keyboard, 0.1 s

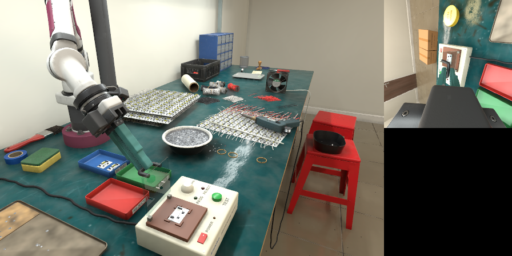R -95 261 419, 61 74 -30, -66 68 33, 8. Camera 417, 0 40 92, 100 0 0

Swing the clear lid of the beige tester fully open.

> a4 f2 w1 l1 x1
